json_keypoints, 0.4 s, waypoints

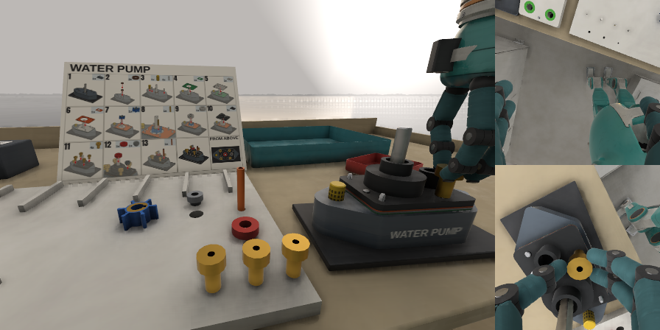R 282 -372 111, -1 0 -100, -71 70 0, 21, tips 0 -19 145, 12 18 146, -12 20 146. L 344 275 398, 0 0 -100, 0 -100 0, 126, tips 0 75 145, 12 -74 147, -12 -74 147. Base. Head -29 18. Camera 190 -45 188, 83 -45 -31, -48 -88 0
{"right": {"points": [282.9, -372.0, 230.8, 296.3, -386.7, 110.8, 267.4, -358.1, 110.9], "thumb": [0.0, -19.1, 144.7], "index": [11.5, 17.6, 145.7], "middle": [-11.5, 19.7, 146.2]}, "left": {"points": [343.7, 275.4, 517.7, 343.8, 202.3, 397.7, 343.5, 348.4, 397.6], "thumb": [0.0, 75.1, 145.4], "index": [11.5, -74.1, 146.5], "middle": [-11.5, -74.1, 146.5]}, "base": [0.0, 0.0, 0.000], "head": [-0.499, 0.319]}

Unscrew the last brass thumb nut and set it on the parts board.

{"right": {"points": [281.7, -371.9, 230.7, 277.5, -392.1, 110.8, 283.6, -352.8, 110.6], "thumb": [0.0, -18.0, 144.4], "index": [11.5, 16.9, 145.6], "middle": [-11.5, 18.7, 146.1]}, "left": {"points": [343.8, 275.5, 517.7, 343.9, 202.4, 397.8, 343.6, 348.5, 397.7]}, "base": [0.1, 0.0, 0.000], "head": [-0.496, 0.317]}
